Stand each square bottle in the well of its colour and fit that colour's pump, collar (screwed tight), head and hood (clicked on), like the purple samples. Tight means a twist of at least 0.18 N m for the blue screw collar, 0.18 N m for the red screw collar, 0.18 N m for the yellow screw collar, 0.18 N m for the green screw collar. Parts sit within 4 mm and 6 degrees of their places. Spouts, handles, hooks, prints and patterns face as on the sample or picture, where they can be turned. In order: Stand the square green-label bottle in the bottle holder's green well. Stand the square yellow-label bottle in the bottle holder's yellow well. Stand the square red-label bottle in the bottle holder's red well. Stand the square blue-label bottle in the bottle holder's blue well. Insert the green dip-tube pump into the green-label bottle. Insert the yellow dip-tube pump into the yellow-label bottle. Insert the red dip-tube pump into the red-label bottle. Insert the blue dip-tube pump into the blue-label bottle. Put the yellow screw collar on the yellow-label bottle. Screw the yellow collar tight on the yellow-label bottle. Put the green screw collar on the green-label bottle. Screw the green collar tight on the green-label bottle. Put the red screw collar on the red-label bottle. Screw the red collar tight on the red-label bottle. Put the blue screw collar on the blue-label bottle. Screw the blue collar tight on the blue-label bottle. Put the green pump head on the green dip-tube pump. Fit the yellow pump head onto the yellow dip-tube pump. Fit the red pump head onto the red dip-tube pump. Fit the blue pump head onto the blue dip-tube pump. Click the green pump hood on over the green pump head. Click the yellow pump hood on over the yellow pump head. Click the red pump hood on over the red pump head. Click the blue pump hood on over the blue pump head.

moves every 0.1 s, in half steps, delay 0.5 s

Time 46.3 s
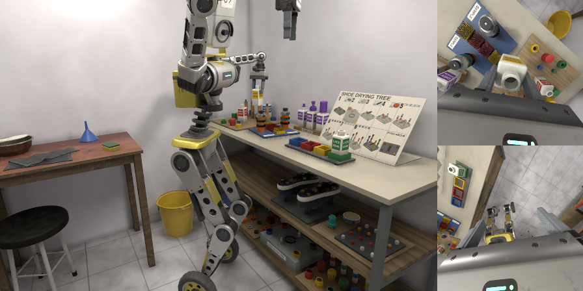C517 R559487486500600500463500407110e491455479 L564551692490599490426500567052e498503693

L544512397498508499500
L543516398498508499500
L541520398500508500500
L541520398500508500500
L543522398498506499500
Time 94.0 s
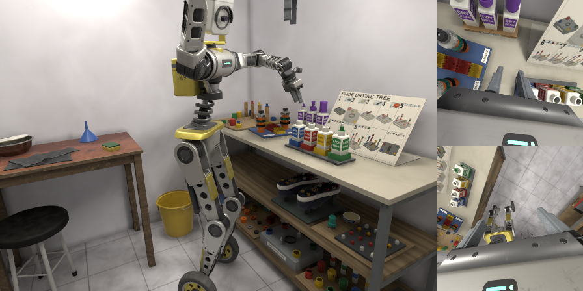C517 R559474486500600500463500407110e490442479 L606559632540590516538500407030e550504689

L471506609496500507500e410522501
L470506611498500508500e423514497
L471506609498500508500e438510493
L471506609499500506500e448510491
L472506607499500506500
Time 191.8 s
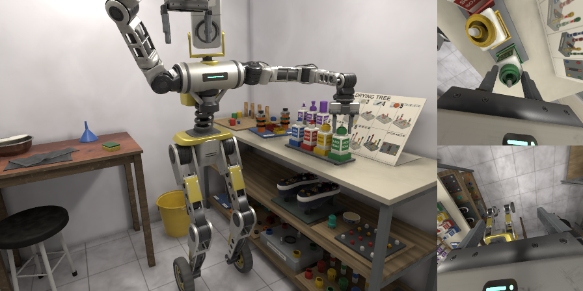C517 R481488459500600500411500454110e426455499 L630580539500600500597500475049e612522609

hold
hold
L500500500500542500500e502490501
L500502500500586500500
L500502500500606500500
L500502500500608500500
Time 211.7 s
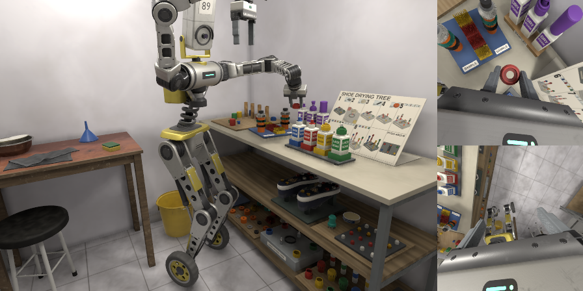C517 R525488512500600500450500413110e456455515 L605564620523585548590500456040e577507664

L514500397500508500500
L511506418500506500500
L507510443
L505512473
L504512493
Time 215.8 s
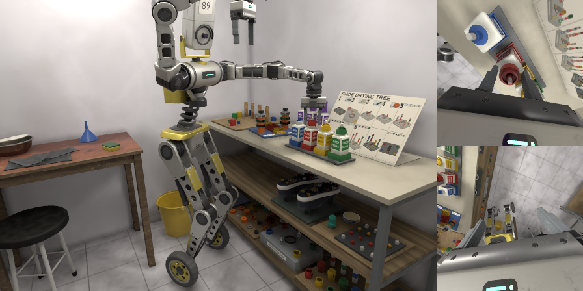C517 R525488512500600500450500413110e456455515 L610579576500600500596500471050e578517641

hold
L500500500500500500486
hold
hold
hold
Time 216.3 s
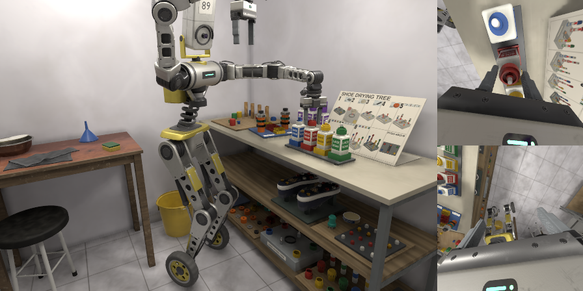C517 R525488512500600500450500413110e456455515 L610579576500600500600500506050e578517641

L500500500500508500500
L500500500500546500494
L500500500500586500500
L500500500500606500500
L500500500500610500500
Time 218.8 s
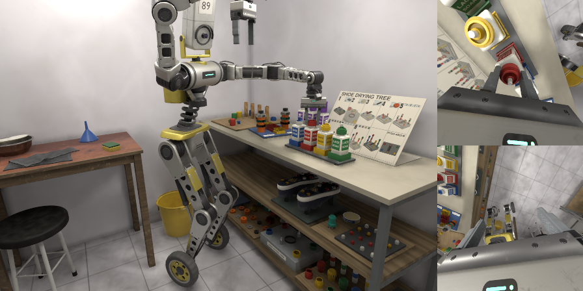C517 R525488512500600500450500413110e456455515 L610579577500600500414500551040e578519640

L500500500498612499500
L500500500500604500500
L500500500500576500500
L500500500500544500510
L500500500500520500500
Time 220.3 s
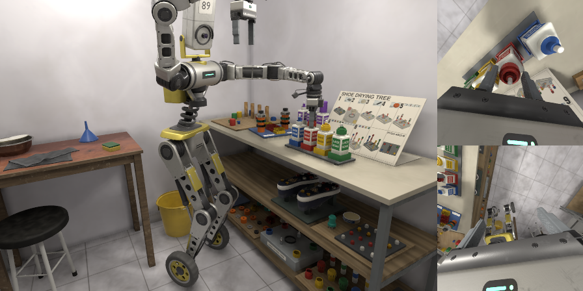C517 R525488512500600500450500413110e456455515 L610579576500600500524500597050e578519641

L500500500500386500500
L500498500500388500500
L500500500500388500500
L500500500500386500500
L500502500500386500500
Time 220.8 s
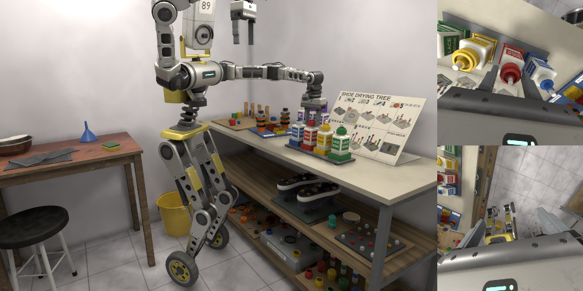C517 R525488512500600500450500413110e456455515 L610579577500600500429500570050e578519640

L500500500500388500500
L500500500500388500500
L500500500501386498500
L500500500500386500500
L500500500500388500500
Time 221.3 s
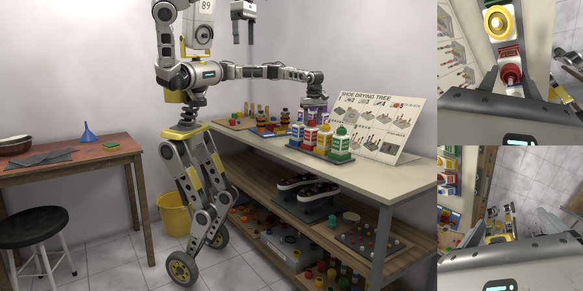C517 R525488512500600500450500413110e456455515 L610579576500600500403500475050e578518640

L500500500500388500500
L500500500500386500500e501494498
L500500500500386500500
L500500500500386500500
L500500500500388500500
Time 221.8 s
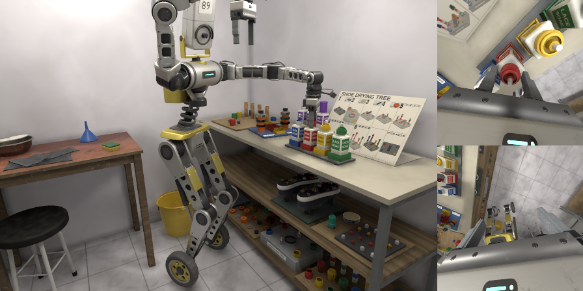C517 R525488512500600500450500413110e456455515 L610579576500600500472500404050e578519641

L500500500500388500500
L500500500500392500500
L500500500500422500500
L500500500500456500500
L500500500500480500500
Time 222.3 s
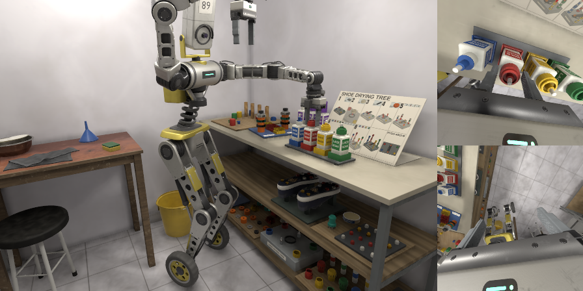C517 R525488512500600500450500413110e456455515 L610579576500600500561500420050e578518641

hold
hold
L500500500500500500486
hold
hold
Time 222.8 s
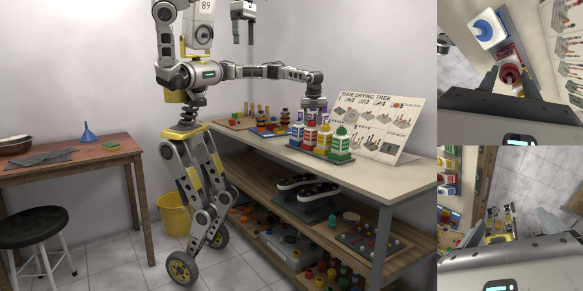C517 R525488512500600500450500413110e456455515 L610579576500600500598499479050e578518641

hold
L500500500500502500494
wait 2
L500500500500546500500
L500500500500592500500
L500500500500610500500
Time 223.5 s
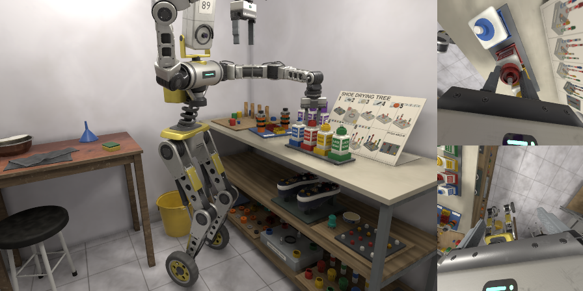C517 R525488512500600500450500413110e456455515 L610579576501600500598499479040e578518641

L500500500500612500500
L500500500502614501500
L500500500502614501500
L499500502500612500500
L499500502500612500500
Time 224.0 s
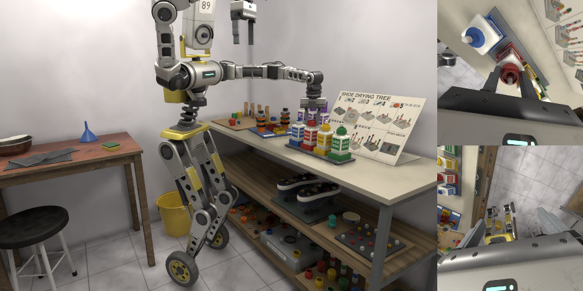C517 R525488512500600500450500413110e456455515 L610579576500600500580499441040e578518641

L501502503500614500500
L502502501501614498500
L502500501501612498500
L502500501501612498500
L502500501501614498500
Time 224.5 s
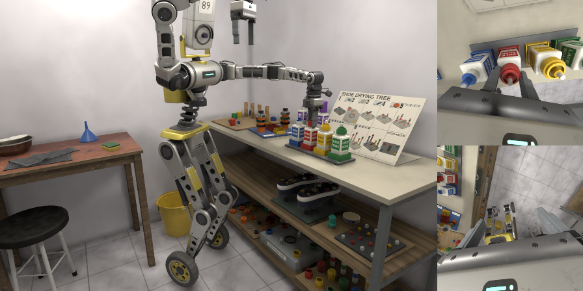C517 R525488512500600500450500413110e456455515 L610579576500600500501500400040e578519640

L500500500501614498500
L500500500500614500500
L500500500500614500500
L502500501500614500500
L500500500501612498500
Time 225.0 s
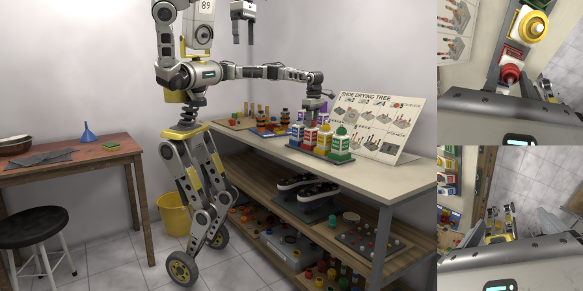C517 R525488512500600500450500413110e456455515 L610579576500600500410499457040e578519641

L501500498501612498500
L500500500500614500500
L502500501500614500500
L500500500498614499500
L501500498498614499500
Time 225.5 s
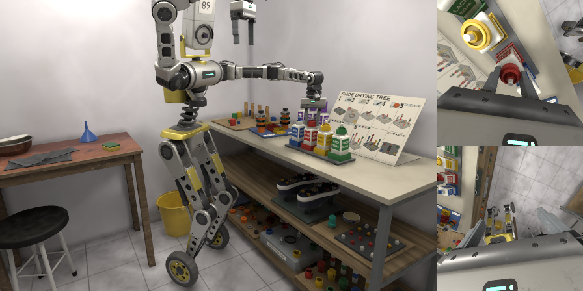C517 R525488512500600500450500413110e456455515 L610580577499600500417499556040e578519640

L501500498500608500500
L501500498500578500500
L500500500500544500510
L500500500498520499500
hold
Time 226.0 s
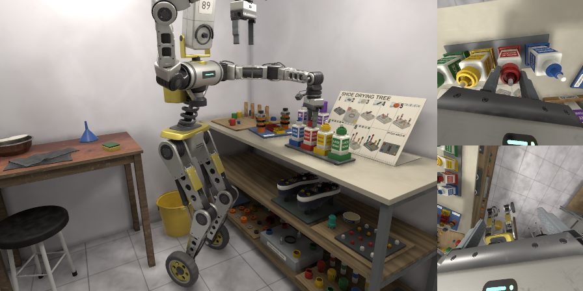C517 R525488512500600500450500413110e456455515 L610580577500600500506500600040e578519641

L500502500500500500500
L500502500500492500500
L500500500500454500500e501492498
L500500500500412500500
L500498500500390500500
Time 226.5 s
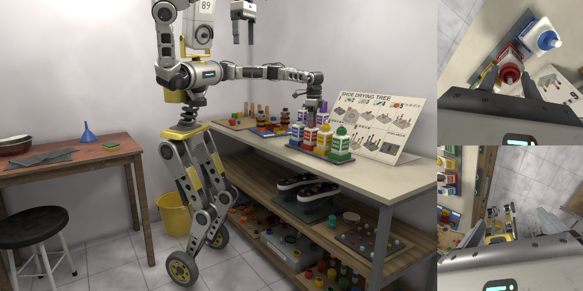C517 R525488512500600500450500413110e456455515 L610580576500600500554500584050e578520641

L500500500500386500500
L500500500500386500500
L500500500500388500500
L500500500500388500500
L500500500500388500500
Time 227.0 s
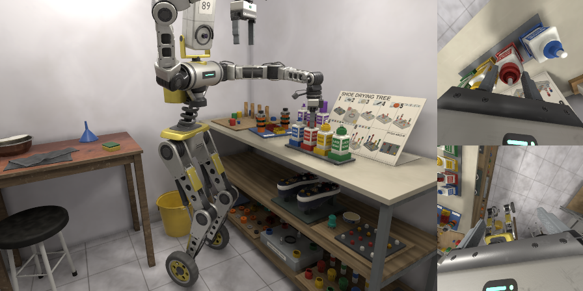C517 R525488512500600500450500413110e456455515 L610580576500600500514500599050e578519640

L500500500500386500500
L500500500500386500500
L500500500500388500500
L500500500500388500500
L500500500500386500500
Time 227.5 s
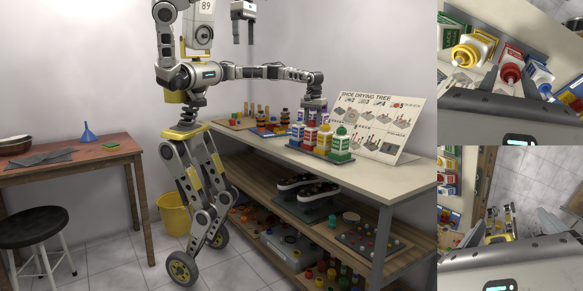C517 R525488512500600500450500413110e456455515 L610580576500600500422500563050e578519640

L500500500500386500500
L500500500501388498500
L500500500501388498500e501492498
L500500500500386500500
L500500500500386500500
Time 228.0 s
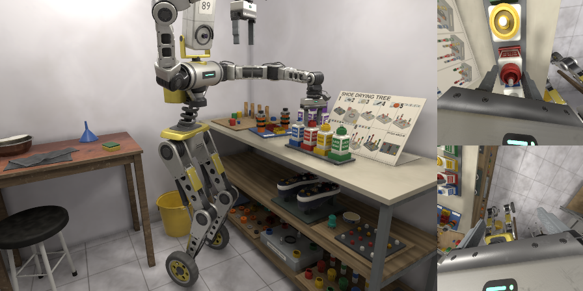C517 R525488512500600500450500413110e456455515 L610580576500600500403500475050e578519640

L500500500500386500500
L500500500500388500500
L500500500500388500500
L500500500500386500500
L500500500500386500500
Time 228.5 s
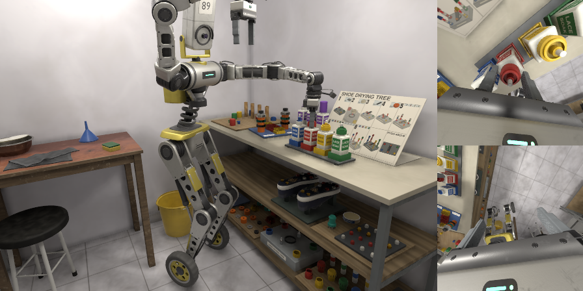C517 R525488512500600500450500413110e456455515 L610580576500600500482500402050e578518640

L500500500500392500500
L500500500500422500500
L500500500500456500500
L500500500500482500500
L499500502500494500500
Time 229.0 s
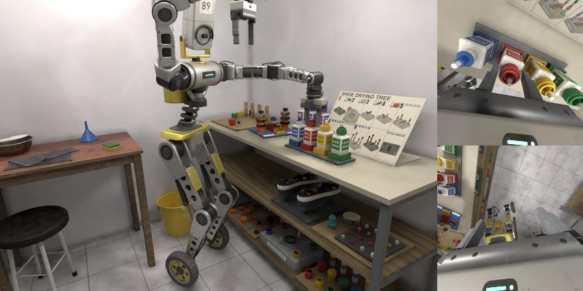C517 R525488512500600500450500413110e456455515 L611580576500600500568500427050e578518640

hold
L500500500500500500486
hold
hold
hold
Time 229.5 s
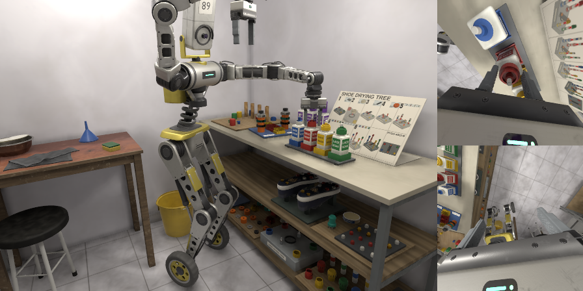C517 R525488512500600500450500413110e456455515 L611580576500600500598500479050e578518641

hold
L500500500500500500494
hold
hold
L500500500500542500500
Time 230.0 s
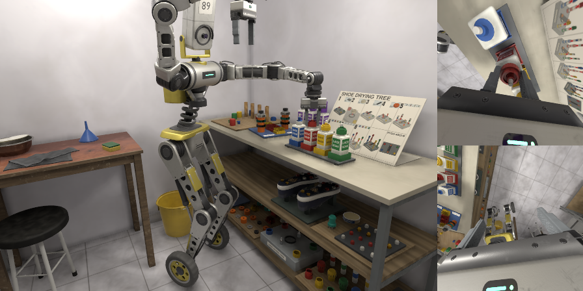C517 R525488512500600500450500413110e456455515 L610580576500600500598500479040e578518641

L500500500500584500500
L500502500500600500500
L500502500500600500500
L500502500500602500500
L500502500500602500500
L500502500500602500500
L500502500500602500500
L500502500500602500500
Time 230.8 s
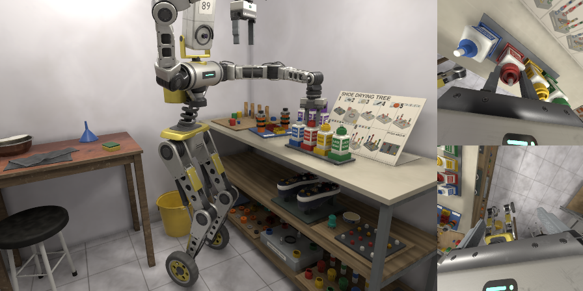C517 R525488512500600500450500413110e456455515 L610580576500600500565500424040e578519641

L500502500500600500500
L500500500500600500500
L502500501500602500500
L502502501500602500500
L500502500501602498500
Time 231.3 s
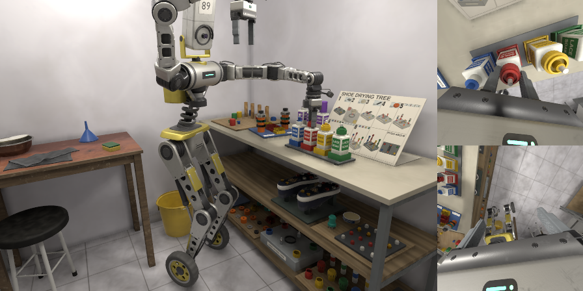C517 R525488512500600500450500413110e456455515 L610580576500600500486500401040e578519641

L500502500501602498500
L500502500500602500500e500492500
L502500501500598500500
L502500501500588500500
L502500501500570500500
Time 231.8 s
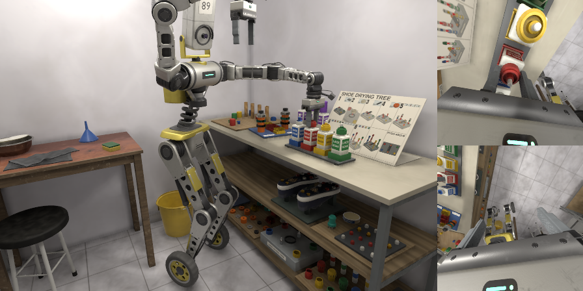C517 R525488512500600500450500413110e456455515 L610580576500600500409500459039e578519640

L500500500500552500500
L501500498500530500504
L499500497500514500500
L500500500
hold
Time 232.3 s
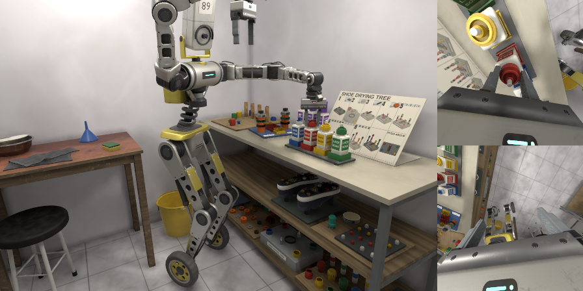C517 R525488512500600500450500413110e456456515 L610580576500600500405500531041e578518640

hold
hold
L500500500500502500516
hold
hold
hold
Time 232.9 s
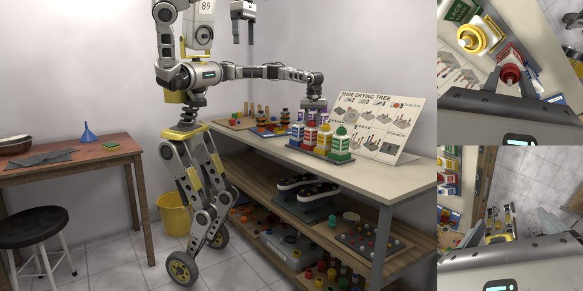C517 R525488512500600500450500413110e456456515 L610580576500600500412500547040e578519640

L500488500
L500466500
L500448504
L498444513500498500500
L499452533500494500500
L496462561500490500500
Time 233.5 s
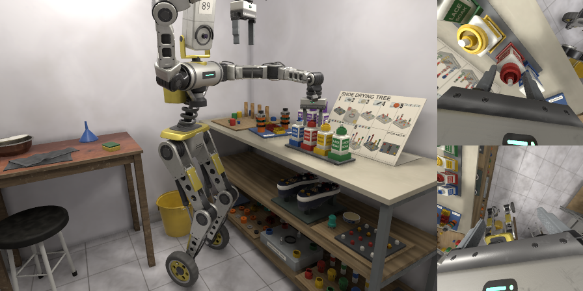C517 R525488512500600500450500413110e456456515 L610580576500600500412500548056e578518640

L496472588500486500500
L493480606500484500500
L492484613500482500500
L491488614500482500500
L491490614502482501500
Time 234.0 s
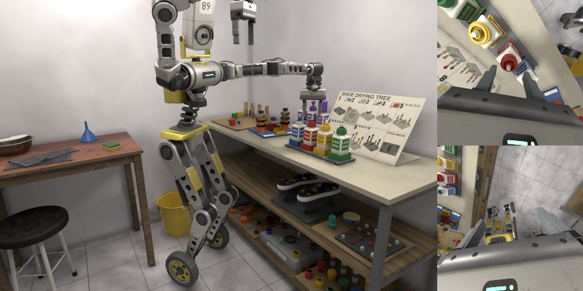C517 R525488511500600500450500413110e457456515 L610568581500600500411500545056e578512649

L491494614501482503500
L491494614499482502500
L493496615500480500500
L493496615502480501500
L493496615502482501500
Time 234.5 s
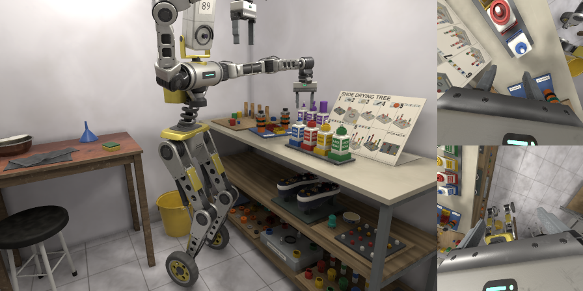C517 R525488512500600500450500413110e457456515 L608563610501600500405501531056e575511677

L491496614502482501500
L491496614500482500500
L493498615500482500500
L493502615502482501500
L491504614502482501500
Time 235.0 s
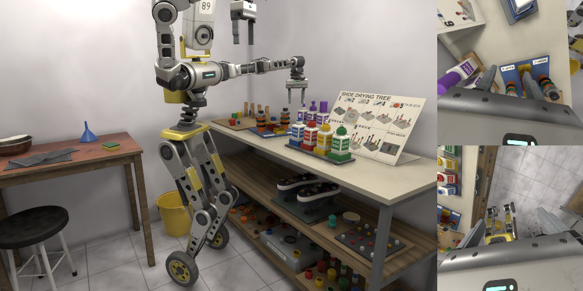C517 R525488512500600500450500413110e457456515 L605561640500600500401500514056e562514701

L491504614500482500500
L493506615500482500500
L493510615502482501500
Re500498500 L493514615502482501500e455512522
L492516613500482500500e460512517
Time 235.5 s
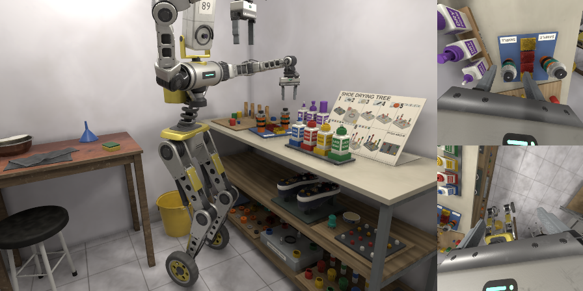C517 R525488512500600500450500413110e457456515 L603561671500600500400500497056e545516716

L492522613500482500500e464510513
L492526613502482501500e470506510
L494532609501482498500e478504507
L493540606501482498500e487504504
L491552601502484501500
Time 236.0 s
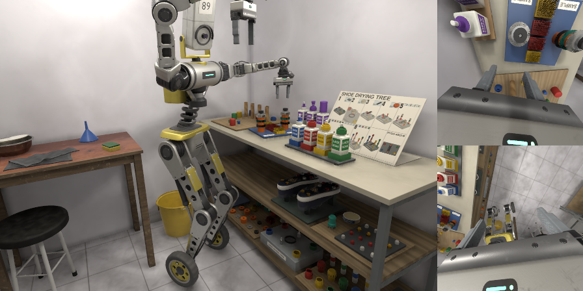C517 R525488512500600500450500413110e456456515 L601563699500600500402500482056e533518722

L493564593502486501500
L495576580500488500500
L497588563501490498500
L499588546501492498500
L501578525
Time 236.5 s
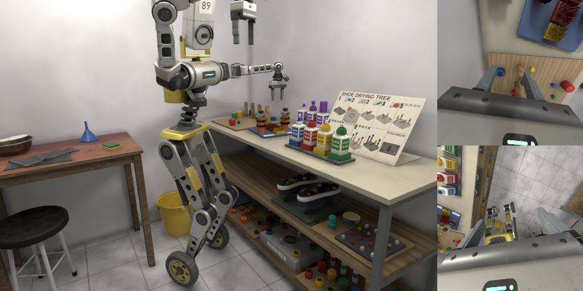C517 R525488512500600500450500413110e456455515 L598572731500600500406500465056e527519724

L502556510
L499532502
L499514502
hold
hold
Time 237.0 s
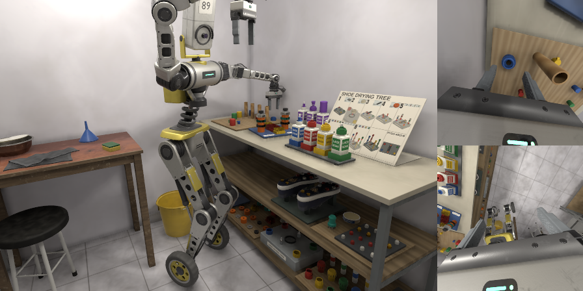C517 R525488512500600500450500413110e456455515 L597594749500600500410500456056e534520722

hold
L500506496500498500500
L500514491
L502530492
L501540498
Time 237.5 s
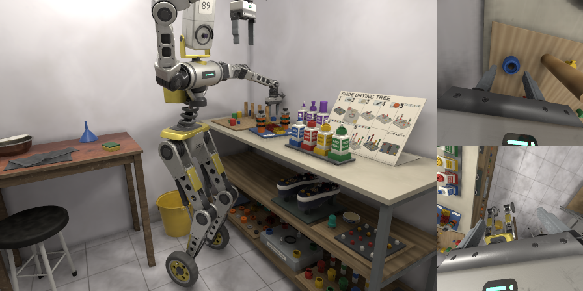C517 R525488512500600500450500413110e456455515 L597600749500600500410500456056e536520721

L502534501
L499520502
L499510502
hold
hold
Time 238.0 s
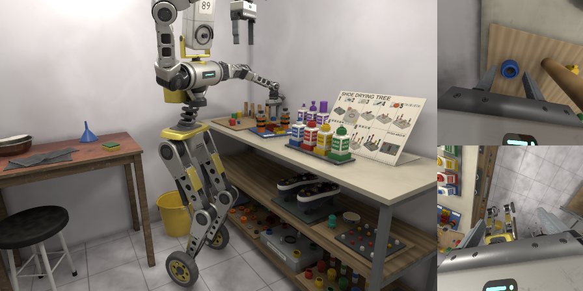C517 R525488512500600500450500413110e456455515 L597606748500600500411500455056e539520719

L501498498500500500480
hold
L500500500
hold
L500500500502500501493
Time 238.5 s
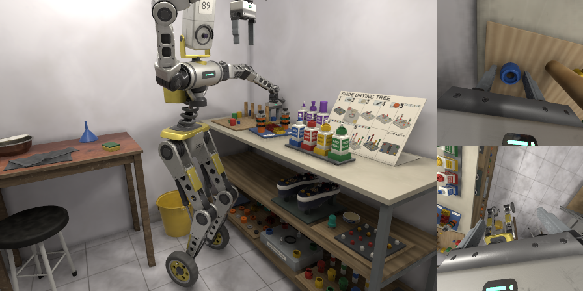C517 R525488512500600500450500413110e456455515 L597609749500600500410500455056e541520718

L500500500500500500504
L500500500500500500500
hold
hold
hold
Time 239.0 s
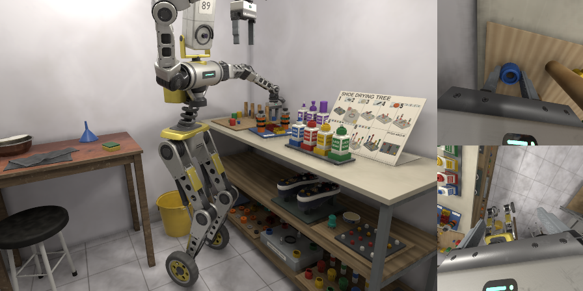C517 R525488512500600500450500413110e456455515 L597609748500600500410500455040e541520718

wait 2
L499478497
L500452496
L499424493500498500500
L499406484500496500500
L499398470500494500500
L500400455499492502500
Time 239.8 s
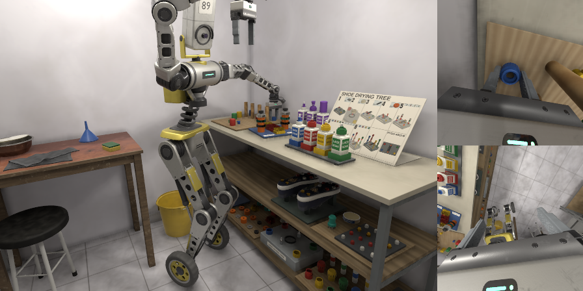C517 R525488512500600500450500413110e456455515 L597608748500600500410500455040e540520719

L500408439499488502500
L502418422499484502500
L500434408499482502500
L500450399499480502500
L501466393500478500500
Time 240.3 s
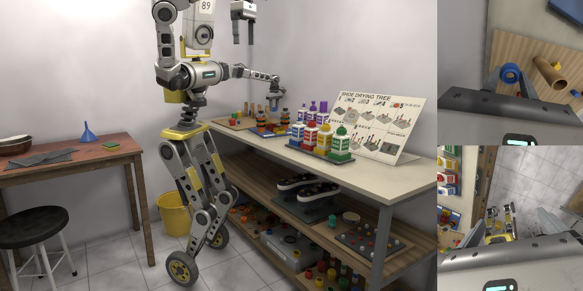C517 R525488512500600500450500413110e456455515 L597586743501600500412501453040e528518724

L504476387498478499500
L502486386497478501500
L502492386499478502500
L500496386499478502500
L501498384498478499500
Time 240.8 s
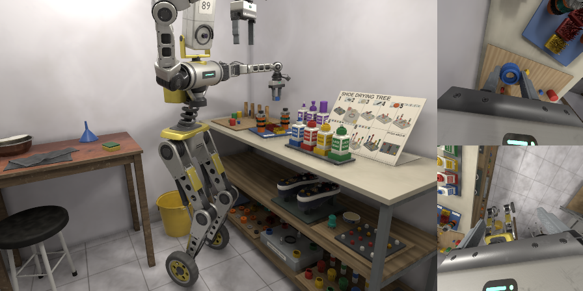C517 R525488512500600500450500413110e456455515 L598567721500600501421501439040e526516725

L502498386498476499500
L502498386500476500500
L502498386500478500500
L502498386500478500500
L502498386497476501500
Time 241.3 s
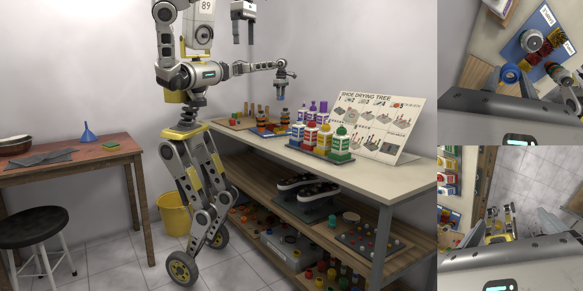C517 R525488512500600500450500413110e456455515 L598564691500600500434500425040e535516721

Re499500502 L502498386497476501500e567496444
L502498386500478500500e563490438
L502496386500478500500
L502500386500478500500
L502500386500476500500
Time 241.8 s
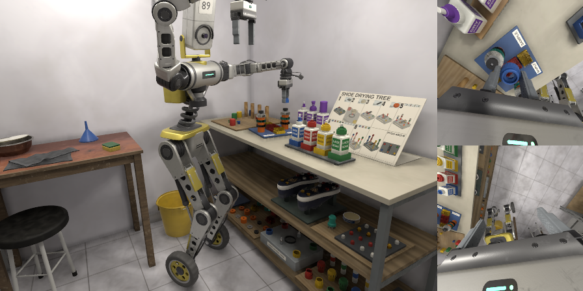C517 R525488512500600500450500413110e456455515 L599564663500600501449501414040e548516714

L502500386498476499500
L502500386498478499500
L503504389500478500500
L502506395500480500500e529496409
L501510415498484499500e519496424
